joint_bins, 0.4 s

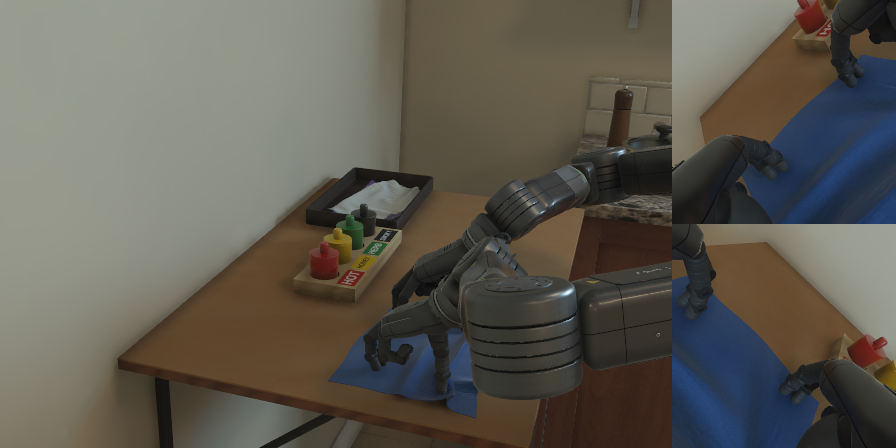R joints 68 32 -79 110 -146 78 -113, 487 -58 916, 5 1 -100, 98 19 5, 86, tips 16 -6 124, 24 96 126, 7 95 126, -10 40 66, -22 39 60. L joints 88 42 -105 117 40 -63 79, 471 110 917, 5 -1 -100, -98 21 -5, 85, tips 16 4 124, 24 -95 125, 6 -96 125, -10 -40 66, -22 -39 59. Torso joints 320. Base. Camera 180 1085 1531, 36 -86 -36, -92 -39 1

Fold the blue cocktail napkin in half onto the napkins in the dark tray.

131 130 130 138 128 135 132 244 128 128 129 127 131 128 128 131 128 128 128 128 128 128 128 134 131 133 135 134 123 126 243 127 129 129 128 125 128 128 126 128 128 128 128 128 128 128 128 128 128 128
